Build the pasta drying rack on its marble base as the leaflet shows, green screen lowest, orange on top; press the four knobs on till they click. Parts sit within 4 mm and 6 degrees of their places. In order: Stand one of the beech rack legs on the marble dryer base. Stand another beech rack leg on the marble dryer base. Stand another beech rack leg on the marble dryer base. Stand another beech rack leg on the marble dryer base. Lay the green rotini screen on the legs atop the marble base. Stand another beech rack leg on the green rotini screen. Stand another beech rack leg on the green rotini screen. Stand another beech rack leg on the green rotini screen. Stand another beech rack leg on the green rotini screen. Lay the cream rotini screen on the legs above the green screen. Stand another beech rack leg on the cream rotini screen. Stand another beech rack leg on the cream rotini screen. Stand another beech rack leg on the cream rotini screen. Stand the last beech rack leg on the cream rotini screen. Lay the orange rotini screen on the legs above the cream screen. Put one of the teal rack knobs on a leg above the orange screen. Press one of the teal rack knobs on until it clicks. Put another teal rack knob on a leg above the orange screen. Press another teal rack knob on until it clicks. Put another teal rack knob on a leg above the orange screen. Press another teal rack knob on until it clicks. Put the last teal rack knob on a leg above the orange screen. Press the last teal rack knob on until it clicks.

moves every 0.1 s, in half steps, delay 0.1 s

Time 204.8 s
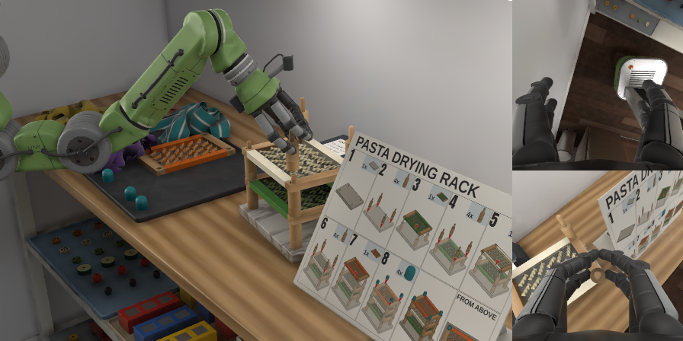C524 R513640594561579491485500401000t518496646i518509646m482518647r482482646e414639597 L263685722500600500582500442126t518574647i518426647m482426647r482574647e287651655

R500508496
R498510498
R496514498
R496518500
R498518500
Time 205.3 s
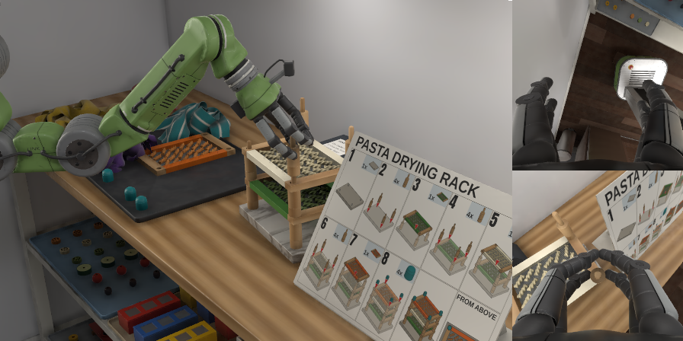C524 R513644593561579491485500401000t518496646i518509646m482518647r482482646e413641597 L263685722500600500582500442126t518574647i518426647m482426647r482574647e287651655

R498516500
R496510498
hold
R498498498
hold
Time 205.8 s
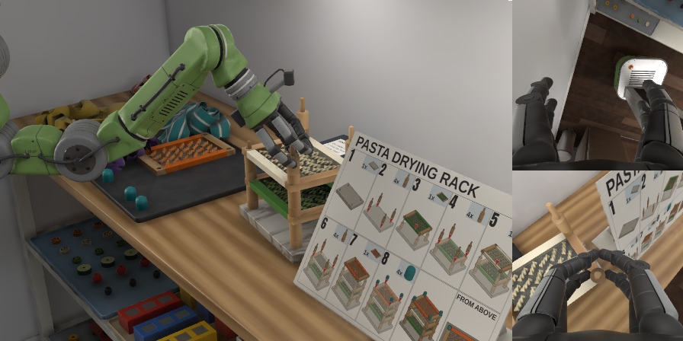C524 R513647593561579491485500401000t518496646i518509646m482518647r482482646e412643597 L263685722500600500582500442126t518574647i518426647m482426647r482574647e287651655

hold
Rt500502499
Rt500499499i500499499m500496498r500504499
R498498498500498500500t500489501i500508501m500502500r500498500
R498498498500496500500t500478501i500518501m500509500r500492500
R498498500500496500500t500477501i500520501m500510500r500490500
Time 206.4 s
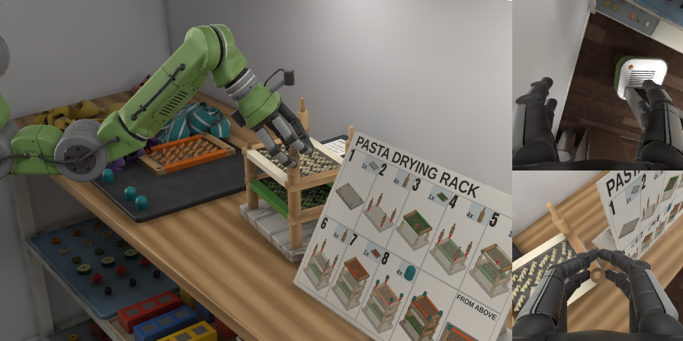C524 R513647593561579492487500401015t518485647i518516647m482521647r482479646e413643597 L263685722500600500582500442126t518574647i518426647m482426647r482574647e287651655

R496486500m500509500r500491500
R496462498r500495500
R496434500m500502500
R496410502
R479418519t500501500
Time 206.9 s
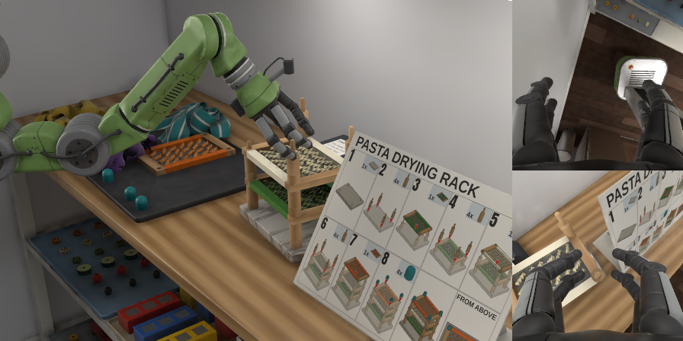C524 R513634593561579492488500401044t518470647i518530647m482529647r482471647e416635597 L263685722500600500582500442126t518574647i518426647m482426647r482574647e287651655

R453448547i500499500
R434484568
R427508577
R425520577
R425526577
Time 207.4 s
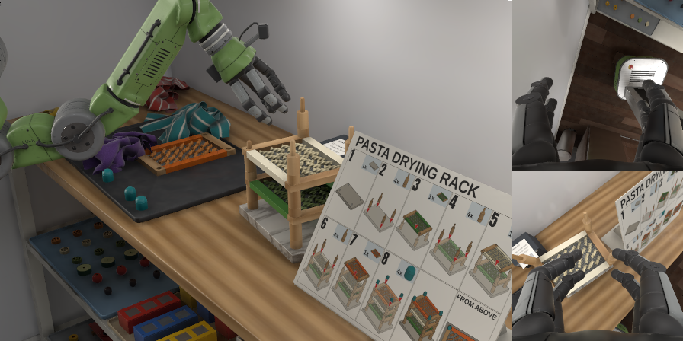C524 R498630609561579492488500401042t518471647i518529647m482529647r482471647e406636604 L263685722500600500582500442126t518574647i518426647m482426647r482574647e287651655

R425528577500498502500
R425526577
R427526579
R425526579
R425526577
